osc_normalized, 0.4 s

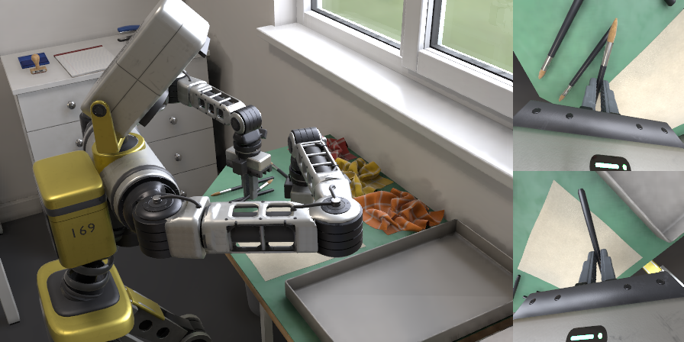R 398 -112 82, 0 0 -100, -63 -78 0, 10. L 374 134 41, 0 0 -100, 43 -90 0, 10. Base. Camera -151 -1078 875, 35 79 -50, 90 -44 -5

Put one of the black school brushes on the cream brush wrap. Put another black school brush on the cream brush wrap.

[-0.109, 0.236, -0.014, -0.003, 0.003, -0.413, 0.87, -0.003, 0.035, 0.063, -0.002, -0.001, 0.420, 0.87, 0.000, 0.000, 0.000]
